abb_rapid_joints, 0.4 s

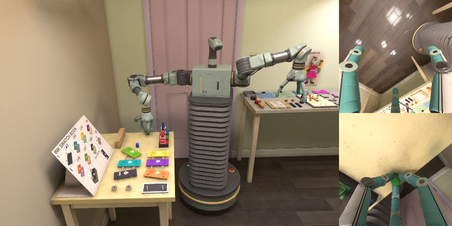R joints 82 80 -95 122 -127 95 -13, 357 -409 26, 0 0 -100, -89 -46 0, 18, tips 0 -16 147, 14 8 147, -15 9 147. L joints 115 -6 75 98 16 129 126, 361 476 336, 0 0 -100, 0 -100 0, 142, tips 0 82 147, 71 -41 147, -71 -41 147. Torso joints 312. Base. Camera 1708 129 777, -89 -25 -39, -25 97 -4
T_ROB_R: MoveAbsJ [81.7,79.8,-95.2,121.7,-127.0,94.7,-13.2], vmax, fine, tool0;
T_ROB_R: g_MoveTo 17.7;
T_ROB_R: Set_thumb [0.0,-16.4,147.1];
T_ROB_R: Set_index [14.4,8.3,147.4];
T_ROB_R: Set_middle [-15.1,8.8,147.1];
T_ROB_L: MoveAbsJ [115.2,-5.9,75.0,97.5,16.1,128.7,125.7], vmax, fine, tool0;
T_ROB_L: g_MoveTo 142.1;
T_ROB_L: Set_thumb [0.0,82.0,146.6];
T_ROB_L: Set_index [71.1,-41.1,146.5];
T_ROB_L: Set_middle [-71.1,-41.0,146.5];
Set_torso [311.9];
Set_base [0.0,0.0,0.0];

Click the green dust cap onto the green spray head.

T_ROB_R: MoveAbsJ [86.5,79.9,-92.5,123.2,-125.9,102.7,-15.9], vmax, fine, tool0;
T_ROB_R: g_MoveTo 0.3;
T_ROB_R: Set_thumb [0.0,2.3,136.5];
T_ROB_R: Set_index [-9.9,-5.9,130.0];
T_ROB_R: Set_middle [9.4,-5.3,130.6];
